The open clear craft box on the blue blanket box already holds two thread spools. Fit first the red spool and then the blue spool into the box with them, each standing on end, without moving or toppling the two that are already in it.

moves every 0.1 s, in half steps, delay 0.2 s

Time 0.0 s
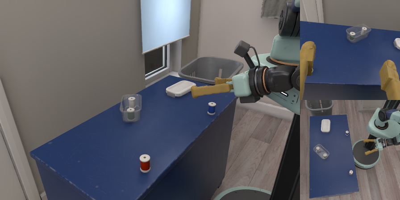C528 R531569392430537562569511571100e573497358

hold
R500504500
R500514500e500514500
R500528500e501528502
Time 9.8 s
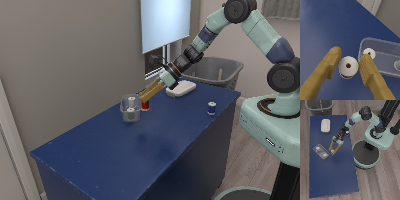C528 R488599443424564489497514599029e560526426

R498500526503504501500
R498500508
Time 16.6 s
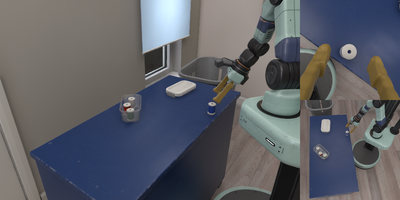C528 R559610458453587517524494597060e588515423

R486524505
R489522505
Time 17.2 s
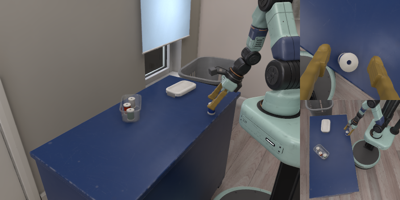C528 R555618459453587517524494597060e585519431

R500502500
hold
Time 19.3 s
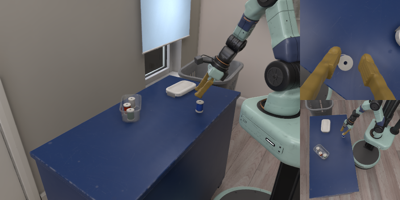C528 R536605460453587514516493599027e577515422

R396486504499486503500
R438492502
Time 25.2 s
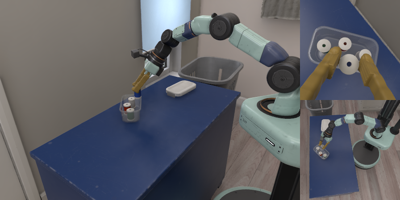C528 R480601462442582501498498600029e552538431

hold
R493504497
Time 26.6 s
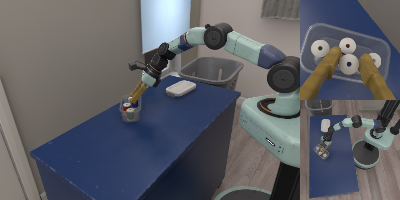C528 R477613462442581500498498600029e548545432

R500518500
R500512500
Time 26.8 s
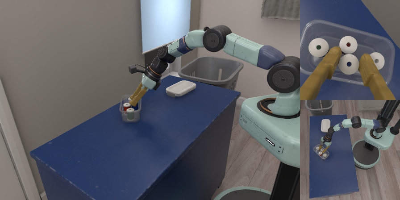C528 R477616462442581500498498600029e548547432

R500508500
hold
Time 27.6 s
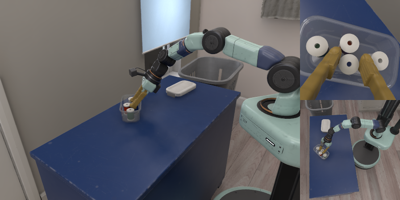C528 R477618462442581501499498600029e548548433

hold
hold
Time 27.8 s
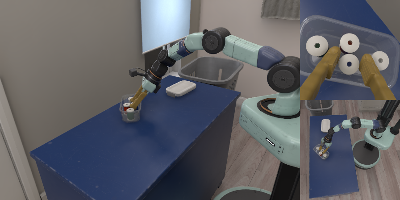C528 R477618462442581500499498600032e548548433

R500492500
R500484500
R500476500
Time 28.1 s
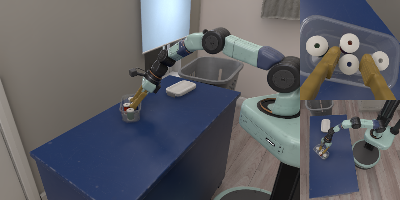C528 R477618462442581501499498600032e548548433

R500472500
R503464501
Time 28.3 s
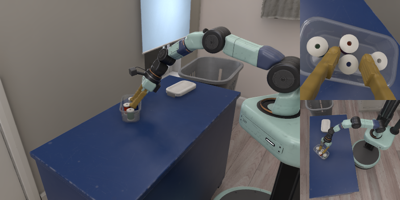C528 R477616462442581501498498600032e548547432

R507458500
R512462499
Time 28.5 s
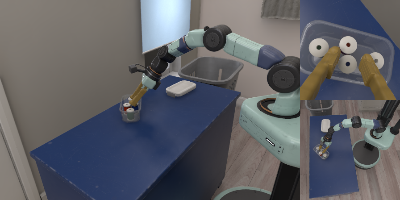C528 R477614462442581501499498600032e548546432

R512472499
R507486500
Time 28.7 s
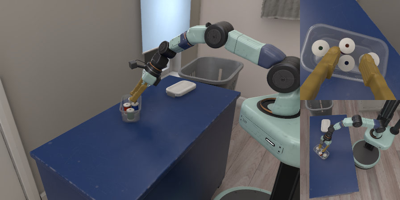C528 R478608462442581501499498600032e550541431

hold
hold
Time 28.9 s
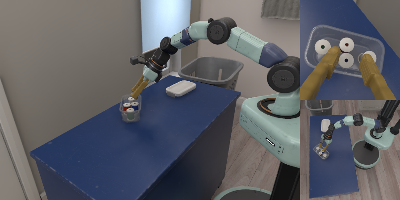C528 R479606462442581501499498600032e551540431

R506492501500500500540
R514482500500500500540
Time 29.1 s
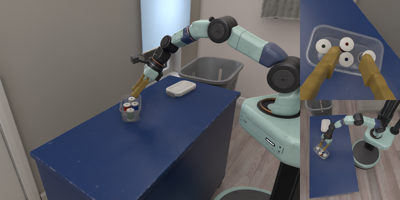C528 R479606462442581501499498600032e551540431

R524468500500500500540
R532456500500500500540
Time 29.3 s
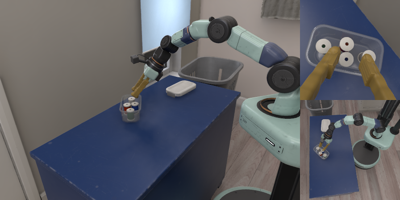C528 R480605462442581501499498600032e552538431

R533452499500500500540
R533456499500500500540
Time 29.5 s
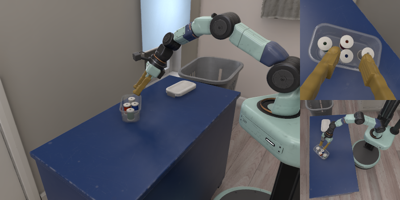C528 R482602462442581501499498600032e553536430

R524466500499500498536
R514478500
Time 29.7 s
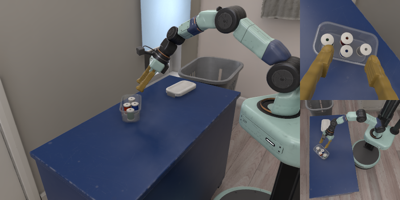C528 R487596462441581501499498600072e557530429

R507490500
hold
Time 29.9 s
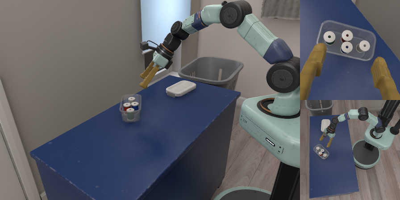C528 R489592462442581501499498600080e559528428

hold
hold
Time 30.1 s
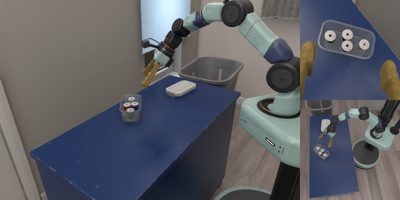C528 R490592462442581501499498600100e559528428

hold
hold
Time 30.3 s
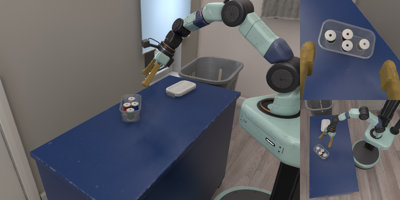C528 R490592462442581501499499600100e559528428

hold
hold
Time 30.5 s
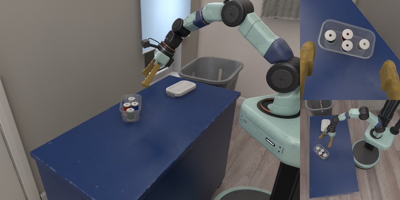C528 R490592462442581500499499600100e559528428

hold
hold
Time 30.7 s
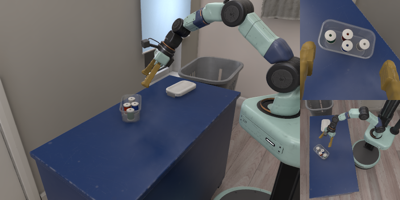C528 R490592462442581500499499600100e559528428

hold
hold
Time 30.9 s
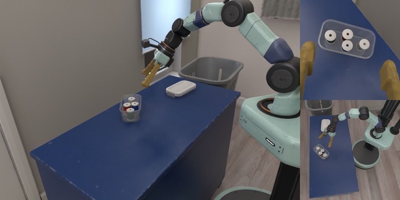C528 R490592462442581500499499600100e559528428

done
